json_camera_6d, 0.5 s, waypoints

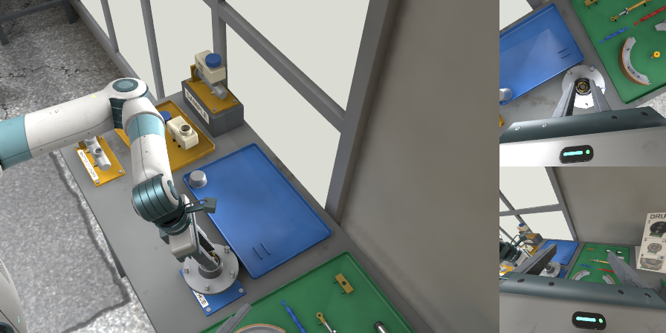R 38 279 783, 46 -31 83, 70 70 -13, 128. L -91 202 1133, 33 55 77, 20 75 -63, 35. Camera 1130, 1 -64 -77
{"right": {"position": [0.038, 0.279, 0.783], "rotation": [0.542, -0.641, -0.544, 0.702, 0.701, -0.126], "gripper": 0.128}, "left": {"position": [-0.091, 0.202, 1.133], "rotation": [0.922, -0.362, -0.136, 0.202, 0.750, -0.629], "gripper": 0.035}}

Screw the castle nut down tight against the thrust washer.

{"right": {"position": [0.038, 0.279, 0.783], "rotation": [0.542, -0.641, -0.544, 0.702, 0.701, -0.127], "gripper": 0.128}, "left": {"position": [-0.090, 0.202, 1.135], "rotation": [0.833, -0.422, 0.359, 0.554, 0.644, -0.528], "gripper": 0.035}}
